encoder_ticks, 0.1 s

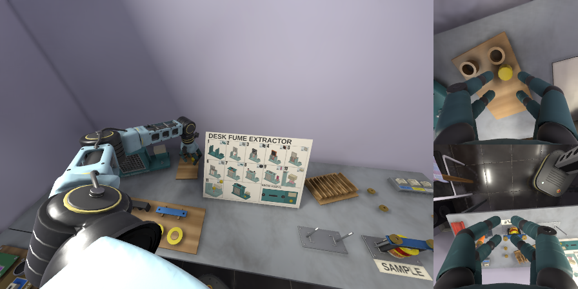R joints -11 124 4 85 -56 85 64, 433 -497 323, 0 0 -100, -41 91 0, 15, tips 19 -16 131, 19 16 131, -19 16 131, -19 -15 131. L joints 51 69 -64 79 79 -76 110, 469 470 40, 0 0 -100, 21 -98 0, 38, tips 19 27 131, 19 -27 131, -19 -27 131, -19 27 131. Torso joints 738. Base. Head 36 42. Camera 121 49 625, 60 44 -67, 59 -81 0
1923,3463,2091,3012,1414,3017,2772,15,19,-16,131,19,16,131,-19,16,131,-19,-15,131,2626,2837,1315,2947,2950,1184,3298,38,19,27,131,19,-27,131,-19,-27,131,-19,27,131,738,0,0,2048,2456,2525

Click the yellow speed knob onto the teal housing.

1924,3462,2090,3013,1414,3017,2772,15,19,-15,131,19,16,131,-19,16,131,-19,-16,131,2613,2828,1311,2934,2946,1202,3302,27,19,22,131,19,-21,130,-19,-23,131,-19,23,131,738,0,0,2048,2456,2525
